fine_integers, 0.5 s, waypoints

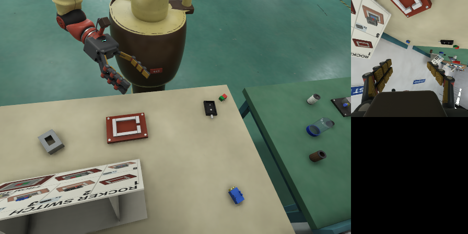R 429 -122 208, 75 59 -29, -66 68 -32, 105. Camera 841 -161 665, -47 24 -85, 26 96 12
42871,-12229,20850,-9085,16389,2247,10505

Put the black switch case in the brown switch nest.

46060,-4419,14601,-16385,14969,-640,7011
